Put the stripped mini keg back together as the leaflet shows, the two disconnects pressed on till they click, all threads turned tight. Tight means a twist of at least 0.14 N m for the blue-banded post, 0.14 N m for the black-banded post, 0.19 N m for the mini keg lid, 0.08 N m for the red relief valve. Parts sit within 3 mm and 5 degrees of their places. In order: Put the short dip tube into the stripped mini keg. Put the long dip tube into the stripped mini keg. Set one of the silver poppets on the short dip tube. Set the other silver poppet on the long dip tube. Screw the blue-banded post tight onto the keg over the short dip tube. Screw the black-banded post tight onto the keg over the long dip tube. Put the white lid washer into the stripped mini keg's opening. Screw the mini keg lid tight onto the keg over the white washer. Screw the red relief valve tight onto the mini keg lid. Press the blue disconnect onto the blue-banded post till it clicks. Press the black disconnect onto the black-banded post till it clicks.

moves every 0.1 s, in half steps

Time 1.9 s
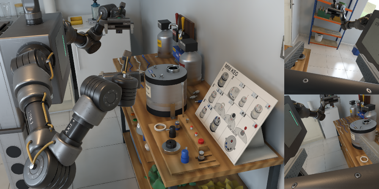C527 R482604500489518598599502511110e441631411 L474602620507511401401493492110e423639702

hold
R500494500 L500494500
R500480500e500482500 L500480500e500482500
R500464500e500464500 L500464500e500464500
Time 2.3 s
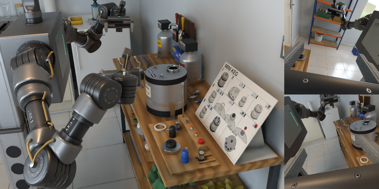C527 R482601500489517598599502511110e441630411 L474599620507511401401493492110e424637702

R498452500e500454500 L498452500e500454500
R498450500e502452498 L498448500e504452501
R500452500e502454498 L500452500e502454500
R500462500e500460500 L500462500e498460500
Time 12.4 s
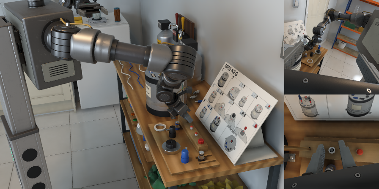C527 R550694567550582526546500411030e532597499 L444587652547511413413493452110e364624705

R500500500500500498495
hold
R498500498500500500495
R500498500500500500495
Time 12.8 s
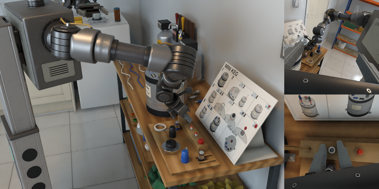C527 R550694567551582526546500411022e532597499 L444587652547511413413493452110e364624705

R500498500500500500495
R500500500500500500495
R500500500500500500495
R500500500500500500495
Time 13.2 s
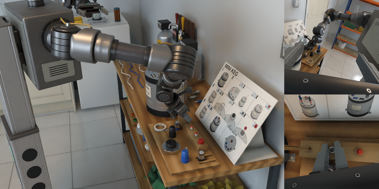C527 R550694567551582526546500411013e532597499 L444587652547511413413493452110e364624705

R500500500500500500496
hold
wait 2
R500484500
R500466500
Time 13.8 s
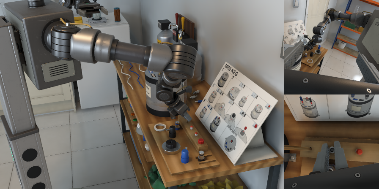C527 R550692567551582527546500411012e532597499 L444587652547511413413493452110e364624705

R500446500500500500505
R496434499
R484422500498496502500
R471414502498492502500e505438503
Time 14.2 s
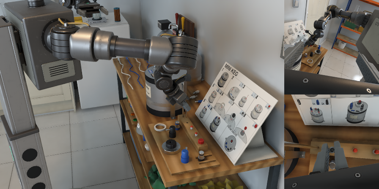C527 R547677567550582527548500412012e533588497 L444587652547511413413493452110e364624705

R457404509498488502500e505428513
R447400517498484502500e503422523
R444398533498482502500e501416541
R443404545498480502500e498416555
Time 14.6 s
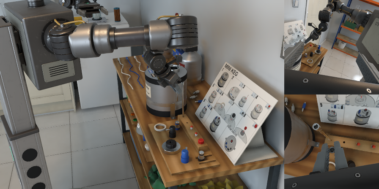C527 R537656572546583532558500418012e534573501 L444587652547511413413493452110e364624705

R443412563498478502500e494418564
R444420578500476502500
R447434591500476502500
R449444601500476502500
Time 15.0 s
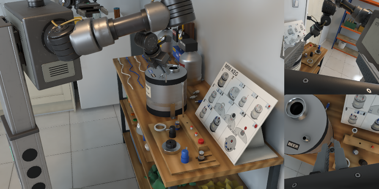C527 R526641589539583539571500429012e532558516 L444587652547511413413493452110e364624705

R454458609500476500500
R459468614502476498500e480478584
R464480619502478498500
R468488618502480498500
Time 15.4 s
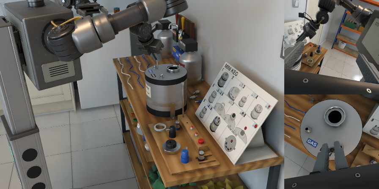C527 R517635613533583545581499442012e528553534 L444587652547511413413493452110e365624705

R472500609502484500500
R478506598504486499500
R488512571502490498500
R494510546
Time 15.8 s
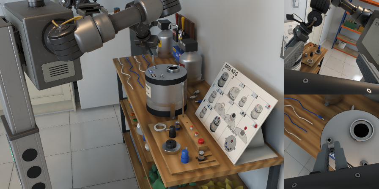C527 R514636631529582548586499449012e524557548 L444587652547511413413493452110e365624705

R497506522502498500500
hold
hold
hold
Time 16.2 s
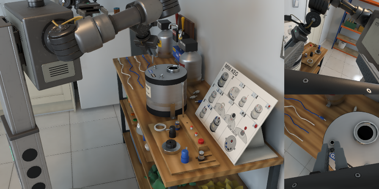C527 R513637633529582549586500450012e523558550 L444587652547511413413493452110e364624705

R506506511
R509512524
R510516529
R509518524e494510517
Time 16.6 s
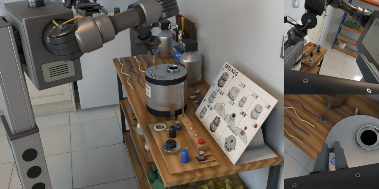C527 R515639637529582549586500450012e523561553 L444587652547511413413493452110e364624705

R507518514
R503518505
R500522500
R500526500
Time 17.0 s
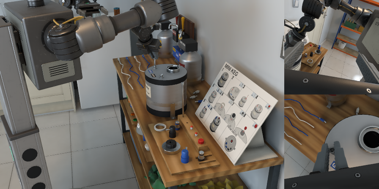C527 R516643639529582549586500450012e522563554 L444587652547511413413493452110e364624705

R500534500
R500538500
R500534498
R500524498
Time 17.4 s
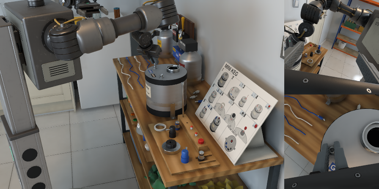C527 R516650639529582549586500450012e523569555 L444587652547511413413493452110e364624705

hold
R500504500
R500500500
hold
R500500500500500500514
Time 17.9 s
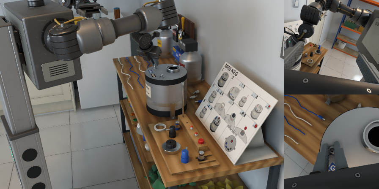C527 R516652639529582549586500450012e523570555 L444587652547511413413493452110e364624705

hold
hold
hold
R500496500
R500482498
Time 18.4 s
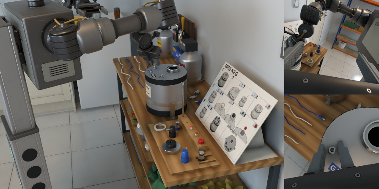C527 R516652639529582549586500450026e523570555 L444587652547511413413493452110e364624705

R502464492
R513448468497504503500
R527440441495508505504
R544452413492512508500e522450427
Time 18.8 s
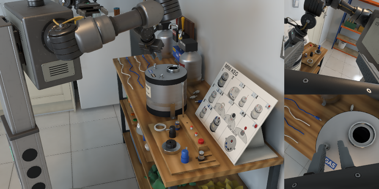C527 R519642633529583547585500447026e525562549 L444587652547511413413493452110e364624705

R554472393489518512500
R561494382486524515500
R559508382484526517500
R558520384482530518500
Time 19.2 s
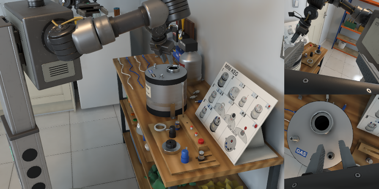C527 R530639610527590535576503435030e530558531 L444587652547511413413493452110e364624705

R560524384480532516500e513502433
R556528394483530513500e509502442
R550528404485524511500
R538522429488518508500
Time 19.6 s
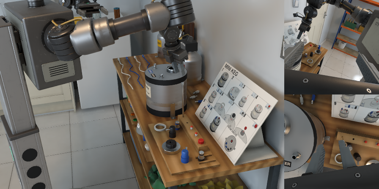C527 R543645585522596518559502419030e532559517 L444587652547511413413493452110e364624705

R525516452491512504500
R511508478
hold
hold
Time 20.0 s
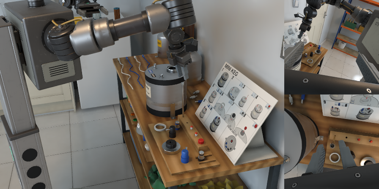C527 R545647581521597514556500417030e533560514 L444587652547511413413493452110e364624705

R500500500
R502502500
R502516500
R502530502
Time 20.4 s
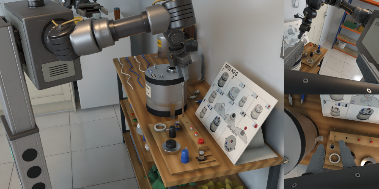C527 R545648581522597514556500417030e533560515 L444587652547511413413493452110e364624705

R500536500
R502532500
R500520500
hold
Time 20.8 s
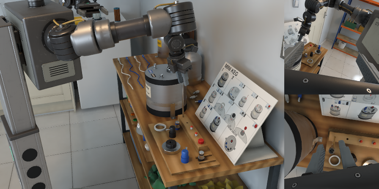C527 R545655581521597514556500417030e533565516 L444587652547511413413493452110e364624705

hold
R500500500500500500494
hold
R500500500
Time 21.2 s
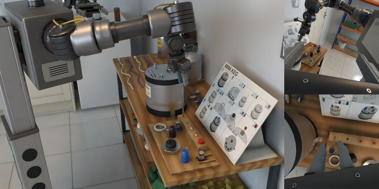C527 R545655581521597514556500417024e533565516 L444587652547511413413493452110e364624705

R500498500500500500494
hold
R500500500500500500494
hold
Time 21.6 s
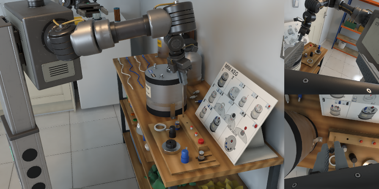C527 R545654581522597514556500417013e533565516 L444587652547511413413493452110e364624705

R500500500500500500496
hold
R500500498500500500496
hold
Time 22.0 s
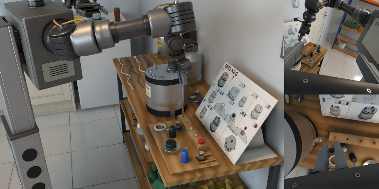C527 R545654581521597514556500417012e533565516 L444587652547511413413493452110e364624705

hold
hold
R500484500
R500466500
R498444502
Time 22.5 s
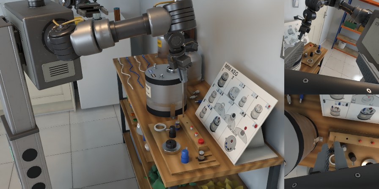C527 R545650581521597514556500417012e533563515 L444587652547511413413493452110e364624705

R498432502
R495418503500498500500e487444493
R488406508500494500500e478420497
R480394514500490500500e471410504
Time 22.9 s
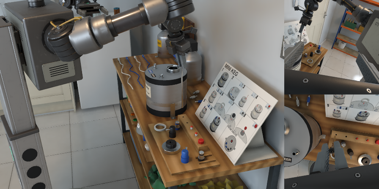C527 R544632583521597515558500419012e530551514 L445587652547511413413493452110e364624705

R475388521500486500500e466410507
R465388529500482500500e458408513
R459390536500482500500e457414519
R449400546500482500500e459432530
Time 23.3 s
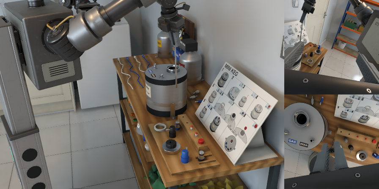C527 R537611588520596517566500425012e522532516 L444587652547511413413493452110e364624705

R442412557500482502500e460444540
R436438566500484500500
R438462568500486500500
R451484555500490500500
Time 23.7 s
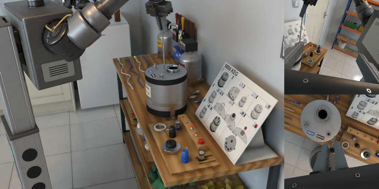C527 R525597601518597519575500433012e515523526 L444587652547511413413493452110e364624705

R469496536
R486502517
hold
hold
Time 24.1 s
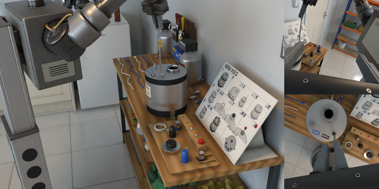C527 R521597606517597520576500435012e513522531 L444587652547511413413493452110e364624705

hold
R502510509
R507518516
R507522514
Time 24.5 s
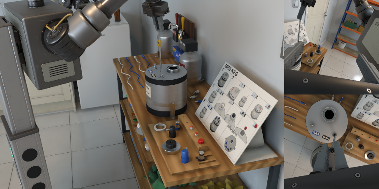C527 R521599608517597519576500435012e514524533 L444587652547511413413493452110e364624705

R505518507
R502516502
R498516500
R498516498
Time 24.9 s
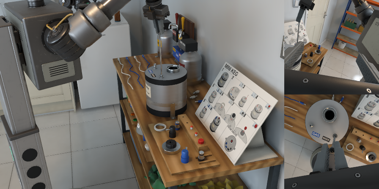C527 R522603608517597520576500435012e515526534 L444587652547511413413493452110e364624705

R500516500
R500510500
hold
hold
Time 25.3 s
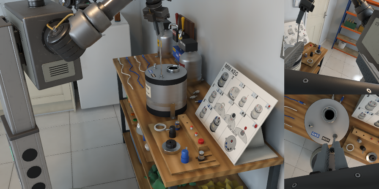C527 R522605609517597520576500435012e516527535 L444587652547511413413493452110e364624705

hold
hold
R502512500
R504526501500500502500
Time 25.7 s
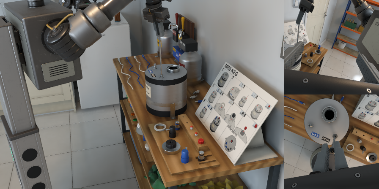C527 R522606608517597520576500435012e516527535 L444587652547511413413493452110e364624705

R506536499
R506540499500500502500
R504542501500498502500
R502546500e511524506
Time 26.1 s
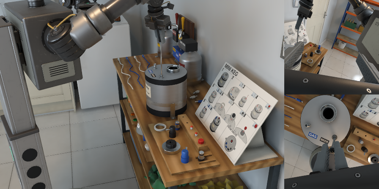C527 R523615609515597519576501436012e519533536 L444587652547511413413493452110e364624705

R502554500500500502500e513528507
R500564500e516536510
R500566500e518540510
R500566500e516540510
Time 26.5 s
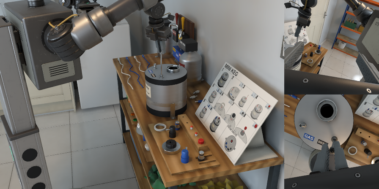C527 R523628609514597519576501435012e522540538 L444587652547511413413493452110e364624705

R500566498e514542509
R498566498e512540511
R498566500
R500564500
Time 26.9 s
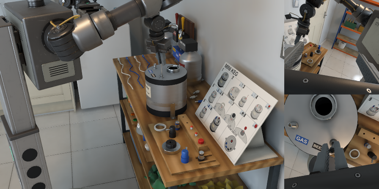C527 R523640609514597519576501435012e524548541 L444587652547511413413493452110e364624705

R500558500
R500548498
R500534500
R500522500
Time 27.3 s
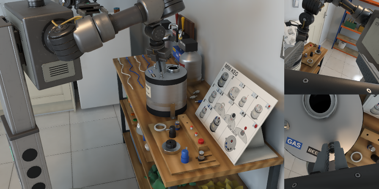C527 R523651609514597519576501435012e526556543 L444587652547511413413493452110e364624705

R500512500
hold
hold
R500500500500500500514
hold
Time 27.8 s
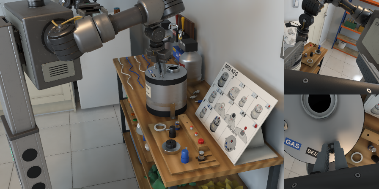C527 R523652609515597519576501435013e526557543 L444587652547511413413493452110e364624705

hold
hold
R500490498
R501474496
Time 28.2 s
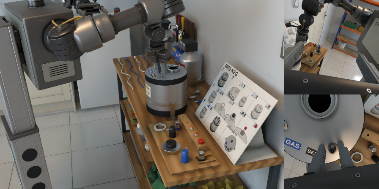C527 R523652609515597519576501435026e526557543 L444587652547511413413493452110e364624705

R509460477502504498500
R526456446503510495500
R543476417504516491503
R553510401505520487500e520500416
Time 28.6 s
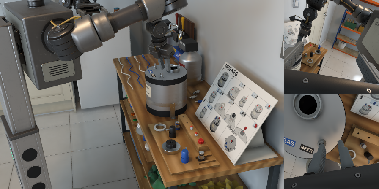C527 R528644599519596520572500431026e528552532 L444587652547511413413493452110e364624705

R557542398505524485500e522522419
R556564404508526483500e523546425
R552578413510526484500e521564435
R549582419510526484500e516566436
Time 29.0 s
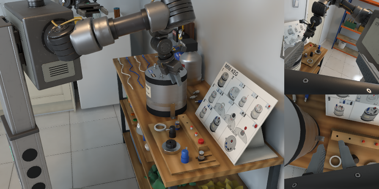C527 R538654581532593520560497420029e533560516 L444587652547511413413493452110e364624705

R546588420512526482500e514588429
R543592424512526482500e507606422
R541592427511522486500e499598420 Le500498500
R535584432511516488500
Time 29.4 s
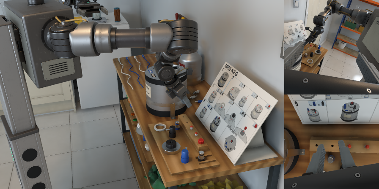C527 R549675563548586520542498409029e534579501 L444587652547511413413493452110e364623705

R527572444508512490500e486576425
R518548463506508493500e486554444
R511528480e490530469
R504512493e497510487
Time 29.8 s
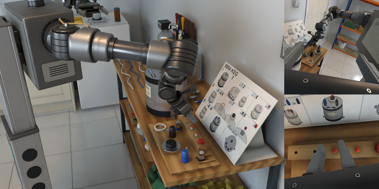C527 R553687554553582520536500407029e531591489 L444587652547511413413493452110e364624705

Re499504496
R500500500
hold
R500508500
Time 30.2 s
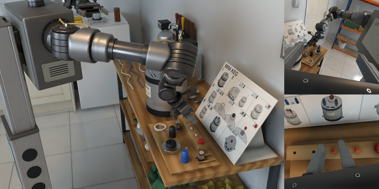C527 R553687554553582521537500407029e531591488 L444587652547511413413493452110e364624705

R498526502500502500500
R498538502
R500540500
R500530500
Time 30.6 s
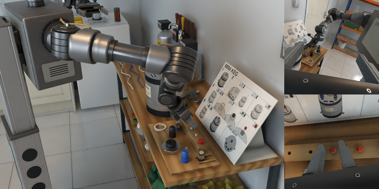C527 R553693554553582520536500407029e531596490 L444587652547511413413493452110e364624705

R498514500
hold
hold
R500500500500500500496
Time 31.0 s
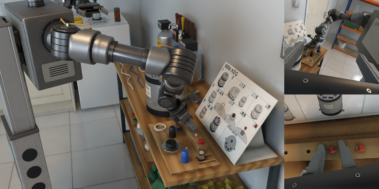C527 R553696554553582520536500407029e531597490 L444587652547511413413493452110e364624705

hold
hold
R500500500500500500496
hold
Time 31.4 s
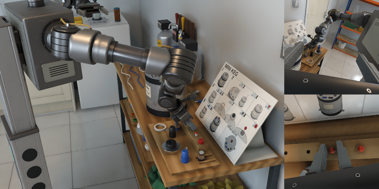C527 R553696554553582520536500407021e531597490 L444587652547511413413493452110e364624705

R500498500500500500496
hold
R500500500500500500496
hold
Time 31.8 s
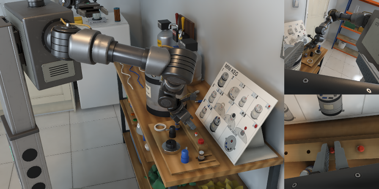C527 R553696554553582520536500407013e531597490 L444587652547511413413493452110e364624705

R500500500500500500497
hold
R500500500500500500497
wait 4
R498482500
